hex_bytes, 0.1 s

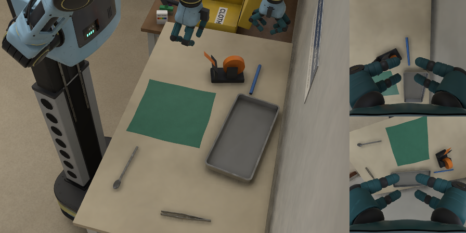R 39 782 923, 0 100 0, 48 0 88, 26, tips 19 -21 109, 19 21 109, -19 21 109, -19 -21 109. L 326 948 1170, 0 100 0, 90 0 -43, 24, tips 19 20 109, 19 -20 109, -19 -20 109, -19 20 109. Base. Camera 1145, 0 77 64, 100 0 0

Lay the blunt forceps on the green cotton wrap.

7C779885E8028027E3C3B8008008008008008008008008008008008008027FE88D800800800C99800800800800800800800800800800800800800800800
